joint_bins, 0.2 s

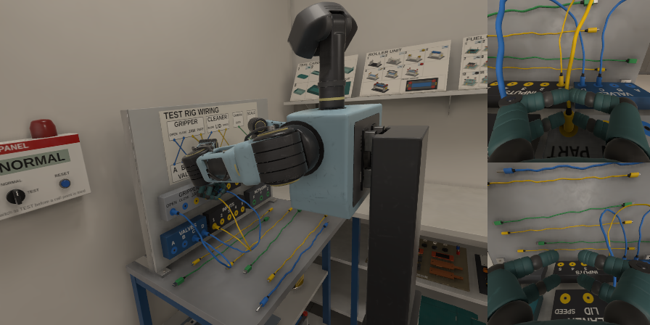R joints 69 57 -65 114 82 -101 -35, 432 -227 274, 0 0 -100, 2 100 0, 22, tips 19 -19 109, 19 19 109, -19 19 109, -19 -19 109. L joints 77 -4 -79 51 72 -91 -36, 538 -41 214, 2 0 -100, -1 100 0, 0, tips 19 5 107, 19 -5 107, -19 -11 107, -19 11 107. Torso joints 862. Base. Camera -187 670 602, 60 -77 -23, -80 -60 -8

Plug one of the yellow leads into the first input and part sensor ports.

117 147 129 145 127 138 151 54 128 128 128 128 128 128 128 128 128 128 128 128 127 133 128 140 127 127 135 9 128 142 135 128 111 138 128 113 138 128 143 138 128 128 128 128
